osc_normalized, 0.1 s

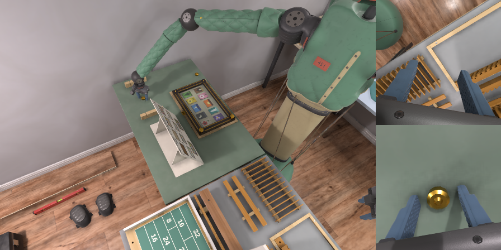R 523 -957 13, 0 1 -100, 39 -92 -1, 54. L 504 408 334, 0 0 -100, 92 39 0, 58. Base. Camera 1136 2 1267, -43 -36 -83, -65 76 1

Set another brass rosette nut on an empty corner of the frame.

[-0.002, 0.001, 0.002, 0.000, 0.000, 0.000, 0.57, -0.003, 0.001, 0.001, 0.000, 0.000, 0.000, -0.05, 0.000, 0.000, 0.000]
